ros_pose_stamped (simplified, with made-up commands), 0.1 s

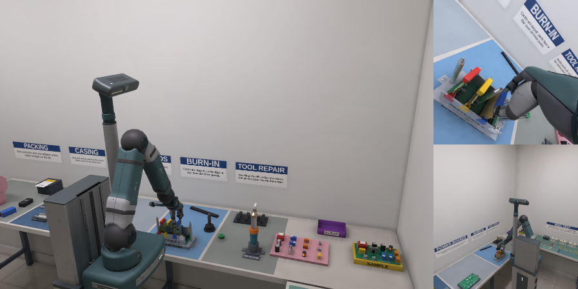R 64 447 114, 3 1 -100, 0 100 1, 23, tips 16 20 124, 16 70 125, 7 45 63. Base. Camera 755 -869 969, -32 90 -29, 94 33 -3
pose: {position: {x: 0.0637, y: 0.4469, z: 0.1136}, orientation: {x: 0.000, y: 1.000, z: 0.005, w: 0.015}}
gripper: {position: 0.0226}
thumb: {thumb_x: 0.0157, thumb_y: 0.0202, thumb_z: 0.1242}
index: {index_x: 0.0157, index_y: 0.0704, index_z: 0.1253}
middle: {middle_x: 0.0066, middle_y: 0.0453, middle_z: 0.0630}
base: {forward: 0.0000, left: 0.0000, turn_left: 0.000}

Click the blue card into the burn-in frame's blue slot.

pose: {position: {x: 0.0637, y: 0.4470, z: 0.1133}, orientation: {x: 0.000, y: 1.000, z: 0.005, w: 0.015}}
gripper: {position: 0.0257}
thumb: {thumb_x: 0.0157, thumb_y: 0.0172, thumb_z: 0.1242}
index: {index_x: 0.0157, index_y: 0.0734, index_z: 0.1253}
middle: {middle_x: 0.0066, middle_y: 0.0454, middle_z: 0.0630}
base: {forward: 0.0000, left: 0.0000, turn_left: -0.001}
